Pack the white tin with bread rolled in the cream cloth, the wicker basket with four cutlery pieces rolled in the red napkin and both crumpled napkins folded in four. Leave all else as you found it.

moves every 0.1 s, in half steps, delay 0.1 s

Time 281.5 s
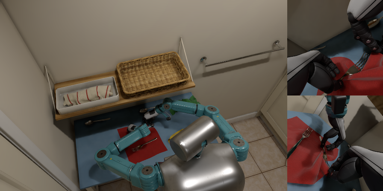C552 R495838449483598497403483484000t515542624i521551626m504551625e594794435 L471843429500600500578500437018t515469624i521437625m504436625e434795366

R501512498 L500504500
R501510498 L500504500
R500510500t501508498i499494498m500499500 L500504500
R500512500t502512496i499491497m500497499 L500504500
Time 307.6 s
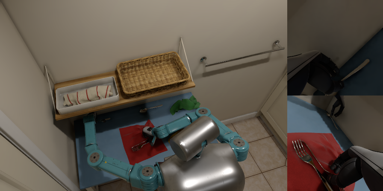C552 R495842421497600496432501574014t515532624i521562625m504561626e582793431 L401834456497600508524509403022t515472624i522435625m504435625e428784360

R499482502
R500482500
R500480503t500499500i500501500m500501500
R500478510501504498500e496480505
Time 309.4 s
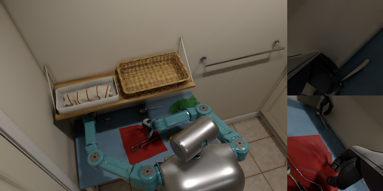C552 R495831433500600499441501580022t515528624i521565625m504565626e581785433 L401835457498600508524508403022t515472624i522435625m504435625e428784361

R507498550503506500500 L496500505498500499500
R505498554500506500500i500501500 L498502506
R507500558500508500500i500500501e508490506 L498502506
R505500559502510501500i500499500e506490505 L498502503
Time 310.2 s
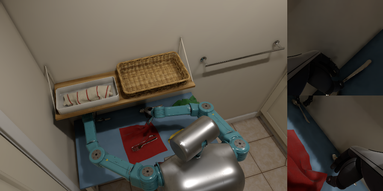C552 R498830458500600500451500587021t515529624i521564625m504565626e584783435 L400835458499600506524506403022t515472624i521435625m504435625e430784365

R507506580504514501500 L498504503t500497500i500502500m500501500
R506508582506514502500 L498504503t500501500i500499500
R506512575505514504500 L498506503i500499500
R505512564505512504500 L499506502
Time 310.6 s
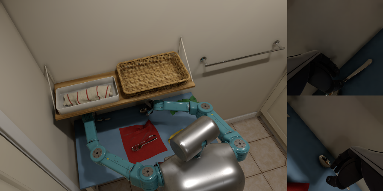C552 R499832475499600503459497591021t515529624i521564625m504565626e581783434 L399836459499600505524505403019t515470624i521436625m504436625e431785367

R502512547506508502500 L500506500
R502510531504506501500 L500506500
R500512517 L499506502
R498514509 L499506502
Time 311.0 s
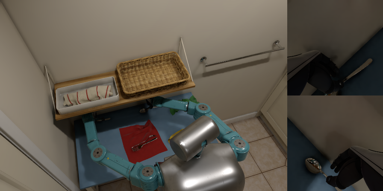C552 R500834484498600505465494594021t515529624i521564625m504565626e578784432 L399838459499600505524505403020t515471624i521435625m504436625e432785367

R499514504 L500506500
R500514503 L500506500
R500514503 L500506500
R499514502 L502506501
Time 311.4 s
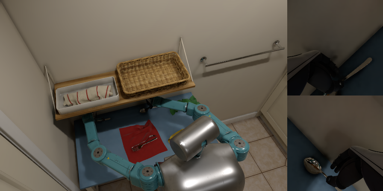C552 R500837485498600506465494594021t515529624i521564625m504565626e577785431 L399839459499600505524505403020t515471624i521435625m504436625e432786367

R500512500 L502506501
R500512500 L500504500
hold
hold
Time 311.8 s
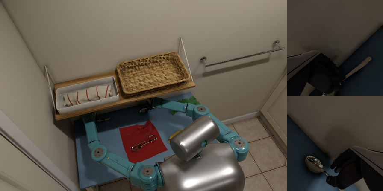C552 R500840485498600506465494594021t515529624i521564625m504565626e577786431 L399840459499600505524505403020t515471624i521435625m504436625e432786368

hold
R500502500 L500502500
R500504500 L500504500
R498506499 L500506500
R498508499 L500506500
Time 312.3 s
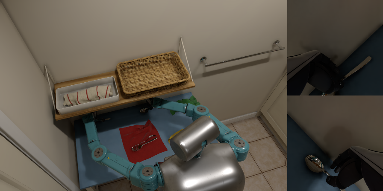C552 R500840485498600506465494594021t515529624i521564625m504565626e576787430 L399840459499600505524505403020t515471624i521435625m504436625e432786368

R500508500 L500508500
R500510500 L500510500
R500510500 L500510500
R498510499 L500510500
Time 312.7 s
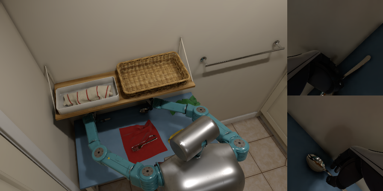C552 R499842485498600506465494594021t515529624i521564625m504565626e576788430 L399842459499600505524505403020t515471624i521435625m504436625e433787368

R500508500 L500510500
R500508500 L499508502
R500508500499500502500 L497506500
R500508500 L498506499
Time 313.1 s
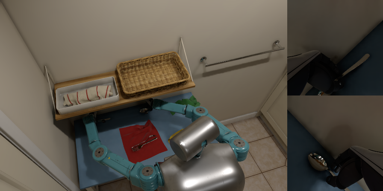C552 R499844485498600505465494594021t515529624i521564625m504565626e576789430 L399844459499600505524505403020t515471624i521435625m504436625e433788369

hold
L500502500
hold
hold
Rt500502500i500497500m500497500 Lt500498500i500502500m500503500
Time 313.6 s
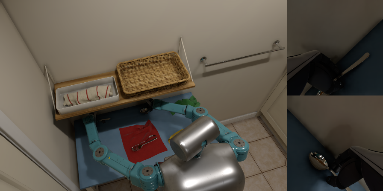C552 R499845485498600505465494594021t515529624i521564625m504565626e576789429 L399845459499600505524505403020t515471624i521435625m504436625e433788369

Rt500505500i500495500m500494500 Lt500496500i500504500m500505500
Ri500495500 Li500504500m500505500
Rt500504500i500495500m500494500 Lt500496500i500505500m500505500
Rt500504500i500495500m500494500 Lt500497500i500505500m500505500
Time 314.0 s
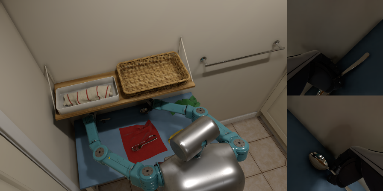C552 R499845485498600505465494594010t515534624i521559626m504558626e576789429 L399845459499600505524505403011t515467624i521440625m504442625e433788369

Rt500504500i500495500m500494500 Lt500497500i500505500m500505500
Rt500504500i500494500m500494500 Lt500497500i500505500m500505500
Rt500504500i500495500 Lt500497500i500505500m500505500
Rt500501499i500498499m500498499 Lt500496500i500505500
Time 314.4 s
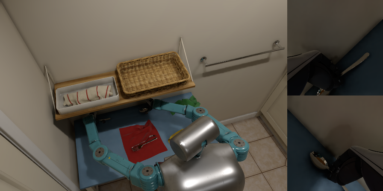C552 R499845485498600505465494594000t516537625i521553626m504552626e576789429 L399845459499600505524505403001t515463624i521446626m504448626e433788369

Rt500505498i499497498m500499498
Rt500509497i499495498m500498498 Lt500498499i500502499m500501499
Rt501509497i500495498m501498498 Lt500494498i499504498m500502499
Ri500495498m501497499 Lt501491496i499506497m500503498
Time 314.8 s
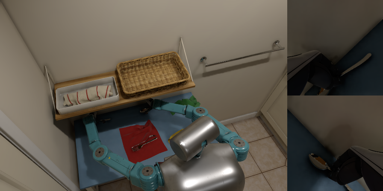C552 R499845485498600505465494594000t515541623i521551625m504550624e576789429 L399845459499600505524505403000t515462624i521449625m504449625e433788369

Rt501507498i500495498
Ri499495498 Lt501493498i500506498m500503499
hold
hold
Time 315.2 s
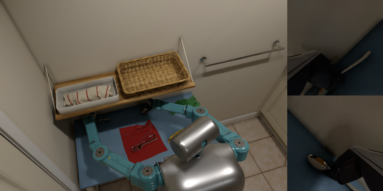C552 R499845485498600505465494594000t515542623i521551625m505549624e576789429 L399845459499600505524505403000t515459623i521450625m504452625e433788369

Lt501493498
Ri500494498
hold
hold
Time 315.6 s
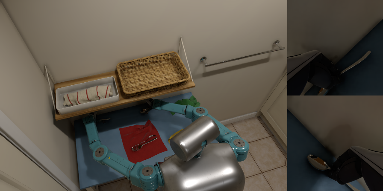C552 R499845485498600505465494594000t515542623i521551625m505549624e576789429 L399845459499600505524505403000t515459623i522450625m504452625e433788369

R500498500e499492502 L500498500t501493498m500502499
R500496500e500490503 L500496500
R500494500 L502492501
R500492500 L500492500t501492497i499506498
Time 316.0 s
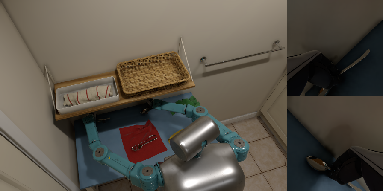C552 R499844485498600505465494594000t515542623i522551625m505549624e576788430 L399844459499600505524505403000t515459624i522450625m504452625e433788369

R500492500t501505498i499495498 L500492500
R500492500t500502499i499498499m499500500 L500492500
R500492500 L500490500
R500492500 L500492500t501496499i499504499
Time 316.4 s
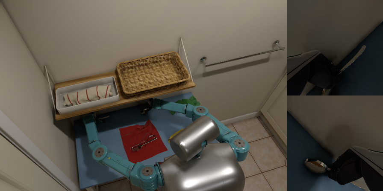C552 R499842485498600505465494594000t515541623i521551625m504549624e576787430 L399842459499600505524505403000t515459623i522450625m504452625e433787368

R500492500 L500494500
R500494500 L500496500t501495499i499505498
L500496500
hold
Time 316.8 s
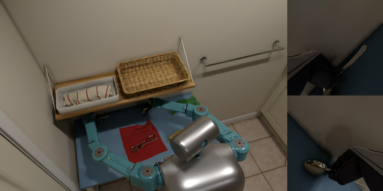C552 R499841485498600505465495594000t515541623i521551625m504549624e576786430 L399841459499600505524505403000t515460624i521450625m504452624e433787368

Lt501496499i500503499m500501500
hold
hold
R501502498498500499500 L500502497498500499500
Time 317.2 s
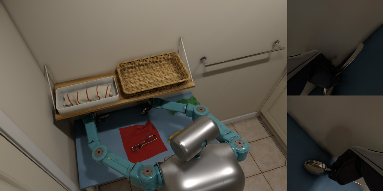C552 R499841485498600505465494594000t515541623i521551625m504549624e576786430 L399841459499600505524505403000t515460624i521450626m504452625e433787368

R501504498 L501506496
R500504497498500499500 L501506496497498500500
R500504500497500498500 L501506496497498500500
R500506500 L501504496
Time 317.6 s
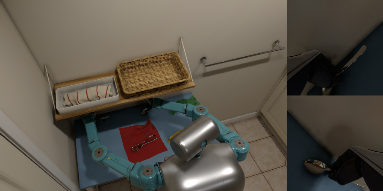C552 R499842484499600503465497594000t515541623i521551625m504549624e575786430 L399842458499600503525503403000t515460624i521450626m504452625e433787368

R501506498498500499500 L501506496498500499500
R501506498498500499500 L501506496497500500500
R501504498 L501506496497500500500
R500504497498500499500 L502504494
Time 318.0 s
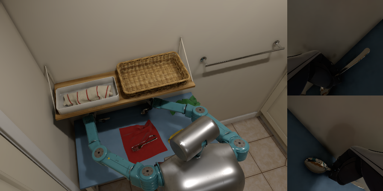C552 R500843484500600502465498594000t515541623i521551625m504549624e575787430 L399844457499600502525502403000t515460624i521450626m504452625e432787368

R501504496 L502504491498500499500
R501506496497500500500 L502504491
R502506497497500500500 L502504491498500499500
R501504498498500499500 L502502494497500500500i499504498m500502499
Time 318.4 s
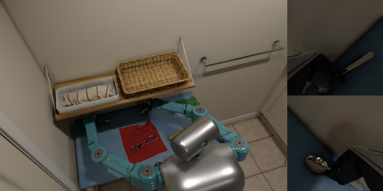C552 R500845483500600500465500594000t515541623i521551625m504549624e575787429 L400845455500600501525501403000t515460624i521450625m504452625e432788366

R501502498498500499500t500502499 L501502496
Rt501500500i500500499m500502501 Lt501497499i500501499m500499500
Rt500497501i500504500m500506501 L500500497t500501500i500496500m500494500
Rt500496501i500506501m500508501 L501500498t500504500i500493500m500490501
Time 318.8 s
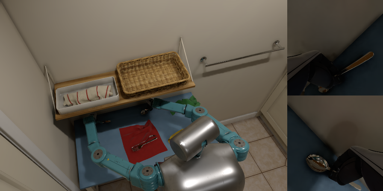C552 R500845483500600500465500594000t515540623i521553625m504552625e575787429 L400845455500600500525500403000t515460624i521448625m504450625e431788365

Rt500496501 Li500494500m500492500
Lt500503500
Rt500497500i500503500m500502500 Lt500503500i500497500m500498500
Rt500492500i500508500m500507500 Lt500508500i500493500m500493500
